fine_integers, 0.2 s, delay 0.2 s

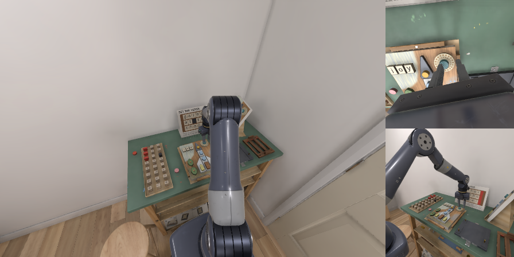R 572 -183 66, -1 0 -100, 19 -98 0, 32. Base. Camera 20 123 702, 71 -26 -65, -35 -94 0
57192,-18325,6585,31233,2963,-110,3201,0,0,0

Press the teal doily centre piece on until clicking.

57239,-18854,4689,31299,2985,-41,3201,20,-20,0
